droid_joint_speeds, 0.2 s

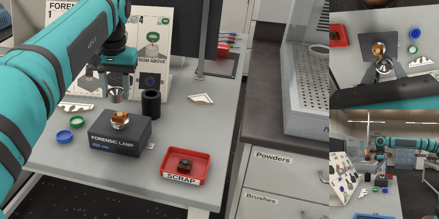R joints -29 4 86 0 90 -3, 616 307 136, 0 0 -100, -52 85 0, 43. Camera 156 -203 561, 65 50 -57, 62 -79 2

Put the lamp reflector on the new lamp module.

[0.06, -0.13, 0.20, -0.02, -0.07, 0.43, 0.70]
